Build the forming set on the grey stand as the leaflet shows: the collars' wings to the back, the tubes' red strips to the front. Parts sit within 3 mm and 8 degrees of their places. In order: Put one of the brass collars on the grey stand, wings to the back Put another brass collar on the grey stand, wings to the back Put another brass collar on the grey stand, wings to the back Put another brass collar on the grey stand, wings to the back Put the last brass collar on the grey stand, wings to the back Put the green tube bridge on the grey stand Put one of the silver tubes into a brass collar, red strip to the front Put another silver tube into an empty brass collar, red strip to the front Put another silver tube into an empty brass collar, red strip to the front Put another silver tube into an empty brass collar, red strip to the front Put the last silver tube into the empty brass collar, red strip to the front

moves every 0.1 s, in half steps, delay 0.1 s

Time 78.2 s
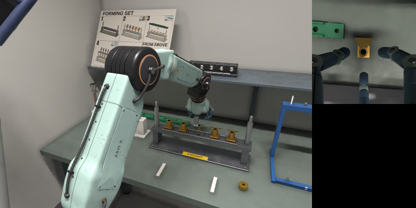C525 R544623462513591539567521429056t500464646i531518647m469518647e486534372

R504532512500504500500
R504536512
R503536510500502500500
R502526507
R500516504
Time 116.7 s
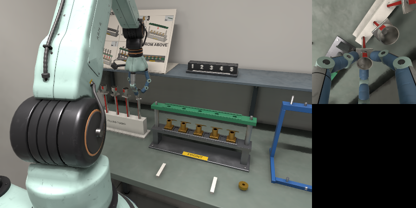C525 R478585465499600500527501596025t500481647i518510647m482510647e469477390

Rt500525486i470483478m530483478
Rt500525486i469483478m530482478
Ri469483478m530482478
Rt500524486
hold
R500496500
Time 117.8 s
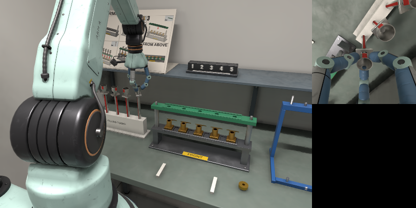C525 R478580465499600500527501596021t500483645i517509645m484510645e469476388

R498442499
R498442499
R501440498
R505432498
R519430490501496498500
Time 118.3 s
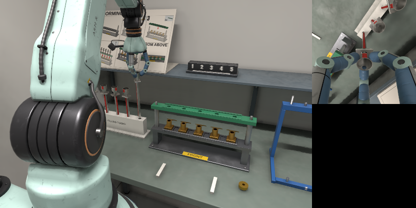C525 R477564465499600500527500596021t500483645i517509645m484510645e468472383

R539432482501488498500
R559436473503482499500
R579438465503476499500
R591446457503472497500
R596452452501470496500
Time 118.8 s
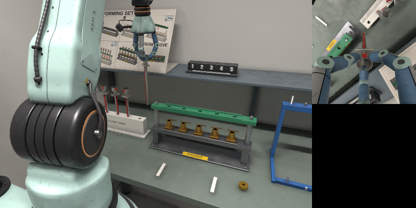C525 R490546459500600502515498599021t500483645i517509645m484510645e471467374

R598458449499470497500
R597464444498470499500
R601468441498470499500
R601470439497468497500
R601472439497468497500i469484477m531483478
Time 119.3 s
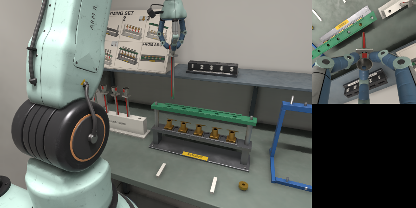C525 R517535445500600503486497599021t500483645i517509645m484509645e477464366

R601474439496468499500
R601476439496468499500
R605478441497468497500
R600486443499470497500
R594494447498470499500
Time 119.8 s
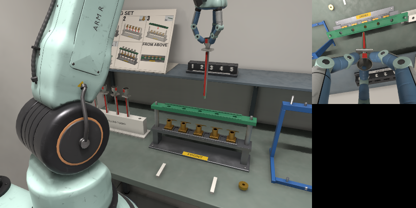C525 R545528429500600501457499590021t500483645i517509645m484510645e486465363

R580504455498474499500
R566514465499480497500
R546526474499486497500
R527538484499492497500
R514538492499496497500
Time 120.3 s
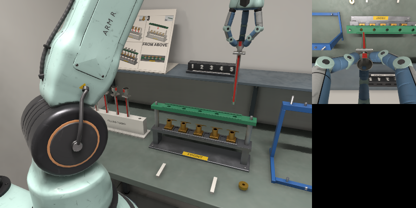C525 R566531417500600500438500579021t500483645i517509645m484510645e497469363

R505528498
R500514500
R500506500500500500500
hold
hold
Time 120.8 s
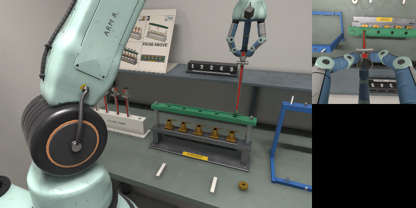C525 R567537416501600500437500578021t500483645i517509645m484510645e497470363

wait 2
R497502501
R496506500
R496508500i468485477
R496508499
R498508499
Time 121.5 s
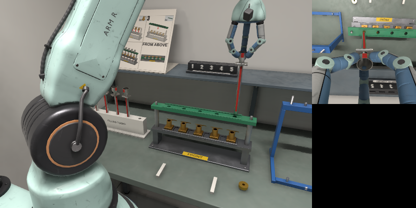C525 R566538416500600500437500578021t500483645i517509645m484510646e497469363

R498510499
R499510502
R499510502
R500510500
R500508500
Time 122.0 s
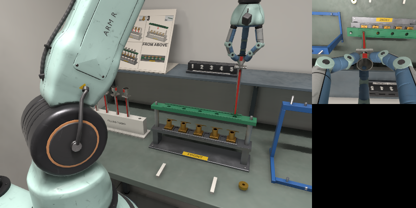C525 R566541417500600500437500578021t500483645i516510645m483510646e497469363

R500506500
hold
hold
Rm532484478
hold
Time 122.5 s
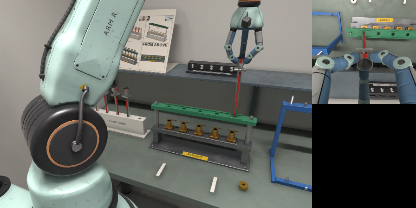C525 R566542417500600500437500578021t500483645i516510645m483510646e497469363

hold
R501504498
R503512499500502500500
R503522499500504500500
R503532499500504500500
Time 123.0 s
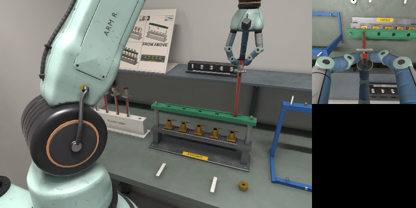C525 R566544416500600500438500578021t500483645i517510645m484510646e497469363

R503544499500504500500
R503550499
R503552499
R500550500
R500556500
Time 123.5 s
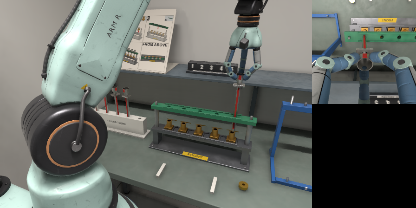C525 R567557416500600500440500580021t500483645i517510645m484510646e499471365

R500562500
R500568500
R500572500
R502564501
R500554500
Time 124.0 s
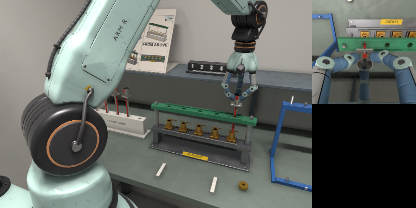C525 R567575416500600500440500580021t500483645i517510645m484510646e503475368

R500542500
R500532500
R500520500
R500512500
hold
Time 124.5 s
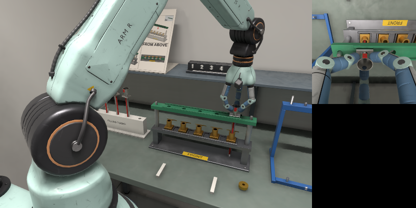C525 R567584416500600500440500580021t500483645i517510645m484510646e506478370

hold
R500502500t500517491i474488484m525488485
Rt500506497i490496496m509495496
Rt500499500i501500500m499500500
Rt500497500i503501500m498501500
Rt500495500i504502500m496502500
Rt500488500i509505500m491505500
Rt500489501i509505501m491505500
Ri506503501m494503501
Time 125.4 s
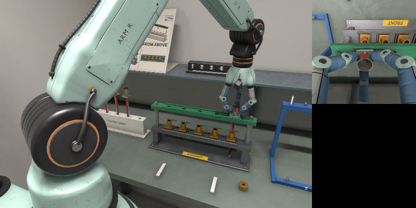C525 R567585416500600500440500580032t500477646i521512646m479512646e506478370

hold
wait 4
R500498500
hold
R500492500
R500480500
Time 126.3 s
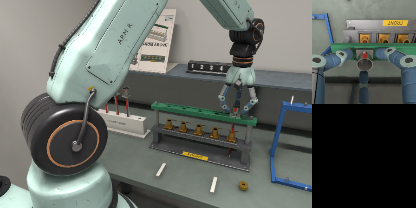C525 R567584416500600500440500580046t500469646i527515647m473515647e506478370

R498462499
R495448502
R482446508
R466450517
R445462529
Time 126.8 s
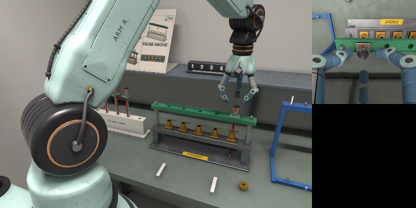C525 R565574417501600500440500580046t500469646i527515647m473515647e502474368

R425474541
R409486550
R396494556501502503500
R389502559
R389508559
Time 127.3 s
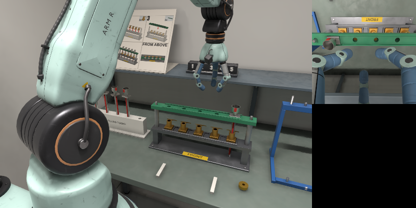C525 R544568428501600500440500580046t500469646i527515647m473515647e490469368

R388510561
R389512559
R389512559
R389514559
R391514560
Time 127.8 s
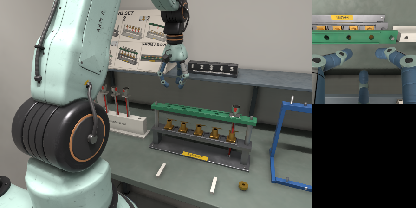C525 R513570444501600500440501580046t500469646i527515647m473515647e479468373

R391514560
R391514560
R391514558
R399514554501500503500
R410512548
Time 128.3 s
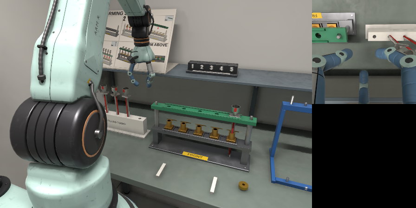C525 R483574460501600500440501580046t500469646i527515647m473515647e470472383

R428508540
R444506531
R463506518
R479504511
R490502505
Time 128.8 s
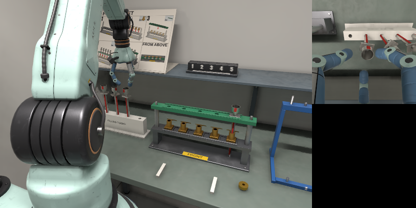C525 R464576470501600500440500580046t500469646i527515647m473515647e463477390

hold
hold
hold
R502504501
R504508501
R506518502
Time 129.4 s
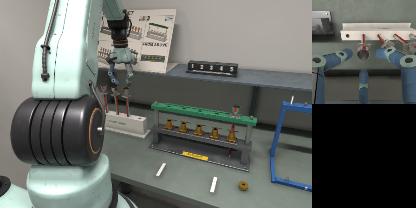C525 R463577470500600500440500580046t500469646i527515647m473515647e463477390

R503524503
R501528503
R500528500
R500520500
R500512500
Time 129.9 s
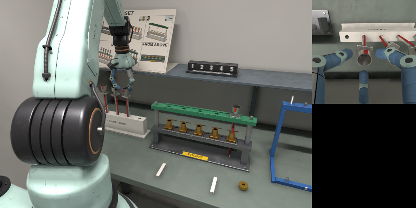C525 R464583470500600500440500580046t500469646i527515647m473515647e463479393

hold
hold
hold
R500500500t500511500i489494500m511494500
hold
Rt500512500i489494500m512494499
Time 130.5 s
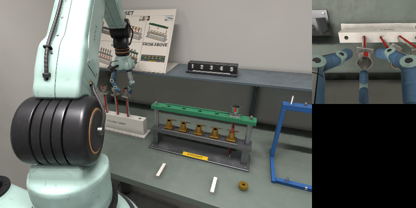C525 R464585470500600500440500580043t500471647i526514647m474515647e463480393

R500500500499500502500t500504499i495497498m506497498
Rt500512494i484491491m516491491
Rt500521488i473485481m527484481
Rt500526485i468482476m531482476
Rm531482477
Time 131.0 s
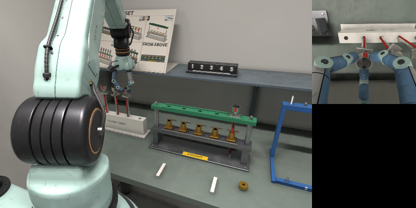C525 R464585470499600500440500580022t500481646i517510646m484509646e463480394

hold
hold
R500492500
R500482500
R500466500
R500454500
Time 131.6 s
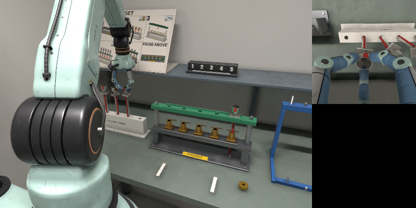C525 R464582470499600500440500580021t500482645i516510646m484509645e463479392

R499446497
R499444497
R500442500
R500444500
R503438499
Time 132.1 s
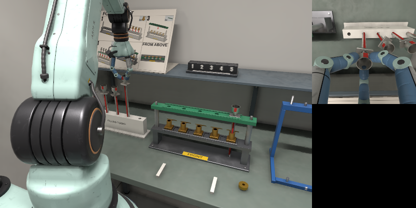C525 R464569470499600500440500580021t500482645i516510646m484509645e463475388

R508432495
R526432486500498500500
R545438476503496499500
R566440465503496499500
R584442456501496498500
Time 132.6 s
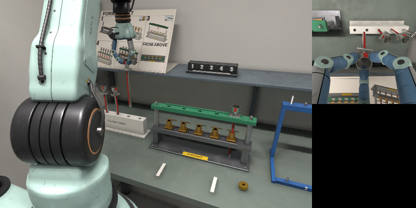C525 R469552468500600501439499579021t500482645i516510646m484509645e465470381

R593450451500496500500
R595456450500494500500i470481477
R600460447501494498500
R598464447501494498500
R599468445499494497500
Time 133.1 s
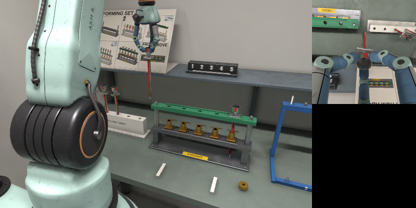C525 R494538455499600503435498576021t500481645i517509646m485509645e471464370

R599472445497494497500
R600474443497494497500
R601474439498494499500
R601478439498494499500
R602482442499494497500
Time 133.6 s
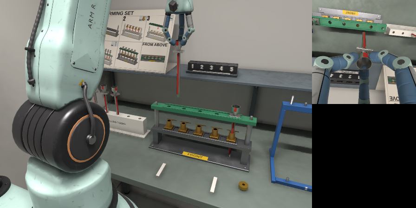C525 R522530440500600502431498573021t500481645i517509646m485509645e478463363

R595490445497496497500
R586496451496496499500
R573508459498496499500
R557518468
R537530480499498497500m529482479
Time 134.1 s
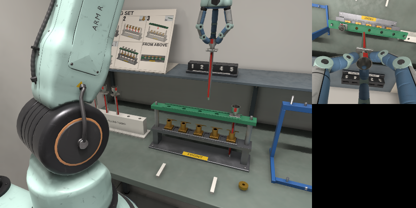C525 R547528426499600501428499569021t500481645i517509646m485509645e486465362

R519538490
R508534496
R503522499
hold
R500502500
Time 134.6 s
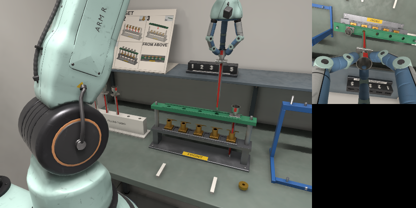C525 R552537422500600500427500569021t500481645i517509646m485509645e489466362

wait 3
R500500500
R500502500
R500506500
R500510500
R500510500
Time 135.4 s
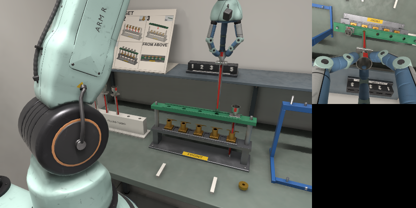C525 R552538422501600500427500569021t500481645i517509646m485509645e489466362

R500508500
R500508500
R500510500
R500510500
R500508500
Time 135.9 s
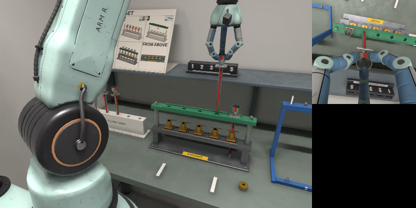C525 R552541422501600500427500569021t500481645i517509646m485509645e489466362

R500506500
R500504500
hold
hold
R500500500
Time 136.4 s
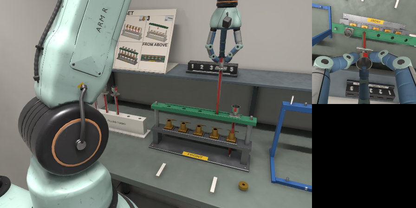C525 R552542422501600500427500569021t500481645i517509646m485509645e489466362

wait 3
R500504500
R500512500
R500522500
R500532500
R500544500
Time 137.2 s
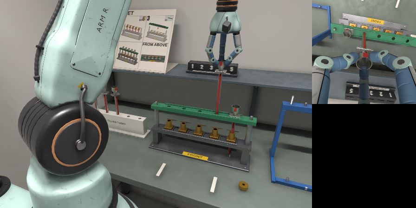C525 R552547422501600500427500569021t500481645i517509646m485509645e490466363

R500550500
R499552502
R499550502
R500554500
R500562500
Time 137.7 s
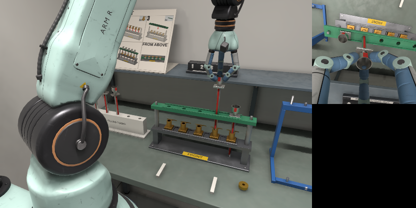C525 R552561423500600500427500569021t500481645i517509646m485509645e492468366

R502568501
R502570501
R500564500
R500554500
R500542500
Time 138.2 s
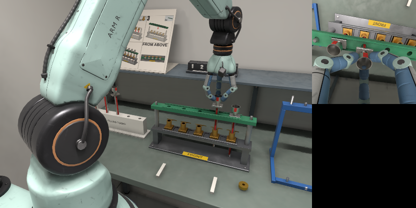C525 R552578423500600500427500569021t500481645i517509646m485509645e496472369

R500530500
R500520500t501525485i470480477
R500512500
R500506500
hold
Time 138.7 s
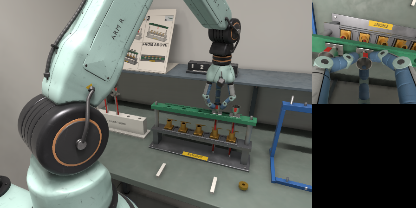C525 R552584423500600500427500569021t500481645i517509645m485509645e498474372

hold
R500500500
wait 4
R500500500
hold
hold
Rt501519490i478485485m521487487
R500502500t500506498i493495497m507496497
Rt500499500i501501500m499501500
Rt500497500i503502500m497502500
Rt500495500i505503500m495503500
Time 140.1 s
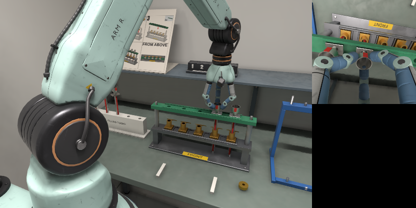C525 R552584423501600500427500569023t500480646i518510646m484510646e498474372

Rt500489500i509505500m490506500
hold
Rt500494501i505503501m494503501
hold
hold
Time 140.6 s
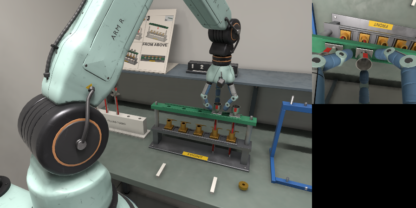C525 R552584423501600500427500569045t500469646i526515646m474515646e498474372

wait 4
R500498500
R500490500
R500480500
R498462499
R493448502500498500500
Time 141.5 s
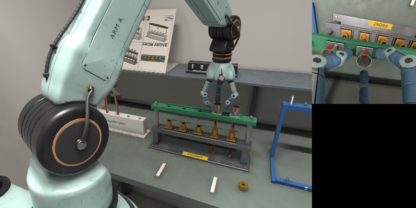C525 R552581423501600500427500569046t500469647i527515647m473516647e498474371

R482446508500494500500
R465450519500492500500
R444464531499486502500
R425476541499482502500
R407488549500478500500
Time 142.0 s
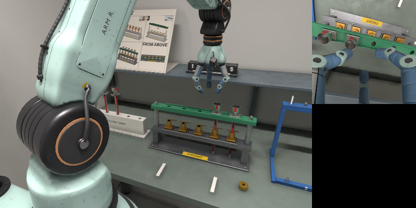C525 R540568429500600500420500561046t500469647i527515647m473515647e489468368

R395494555500474500500
R391502560499472502500
R391508560499472502500
R389512559501472503500
R389512559501472503500
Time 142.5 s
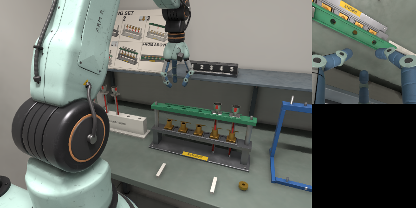C525 R511569444501600500408501538046t500469647i527515647m473515647e478467373

R389512559501472503500
R391514560501474503500
R391514560500474500500
R391514558500472500500
R389516559501472503500
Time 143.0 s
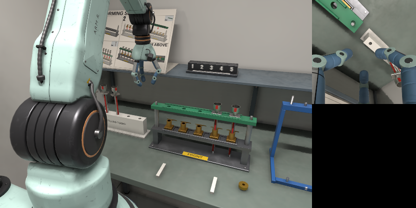C525 R484572459501600499401501516046t500469647i527515647m473515647e471470380

R391514558501474503500
R400512553501476503500
R412512547502478501500
R430510538502482501500
R447506529501486503500
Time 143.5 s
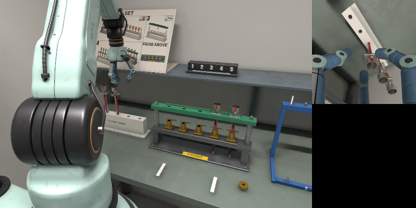C525 R457576472501600500400501493046t500469647i527515647m473515647e461477391

R465504519501492503500
R481504510502496501500
R492502504500498500500
R497500501
hold
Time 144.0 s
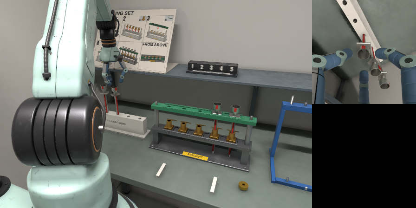C525 R450577476500600500401500487046t500469647i527515647m473515647e457481395

hold
R502504501
R501508503
R499518502
R499524502502500501500
R500528500
